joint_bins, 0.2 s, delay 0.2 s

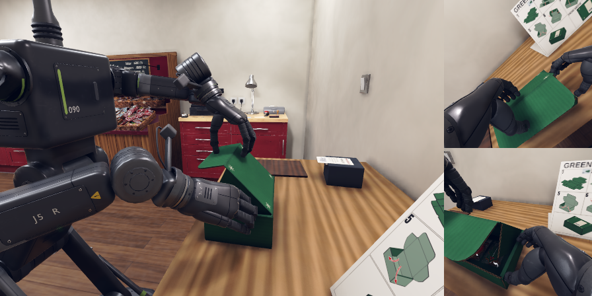R joints 30 46 -36 107 56 -47 48, 498 -142 934, 4 63 -78, 100 3 7, 73, tips 15 3 124, 21 91 125, 4 91 125, -12 92 122, -27 93 108. L joints 81 19 -77 102 49 -90 69, 485 -8 1033, -3 1 -100, -99 14 3, 58, tips 15 -10 124, 21 -83 125, 4 -83 126, -13 -83 121, -27 -85 110. Torso joints 341. Base. Camera 578 -570 1189, -19 95 -25, 98 19 -2

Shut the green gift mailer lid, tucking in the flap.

128 128 128 128 128 128 128 197 128 128 128 128 128 128 128 128 128 128 128 128 128 128 128 118 131 117 130 98 138 137 153 128 128 128 128 128 128 128 128 128 128 128 128 128 128 128 128 128 128 128
